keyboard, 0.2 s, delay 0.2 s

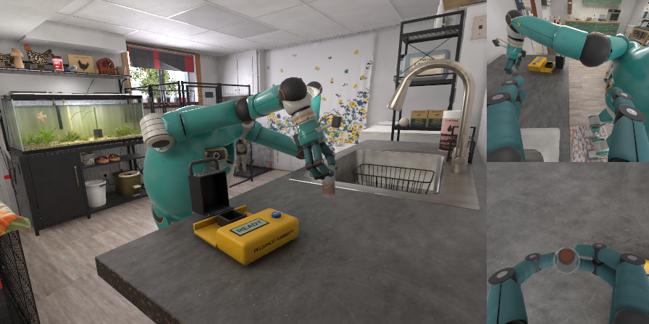R 210 182 631, 36 90 -26, -58 -1 -82, 24, tips 0 -23 130, 12 18 131, -12 18 131. L 171 21 1040, -61 32 -72, -76 2 65, 126, tips 0 75 145, 12 -74 147, -12 -74 147. Camera 292, -1 21 98, 100 3 0

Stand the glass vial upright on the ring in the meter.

R> a43 r4 s5 e3 x15
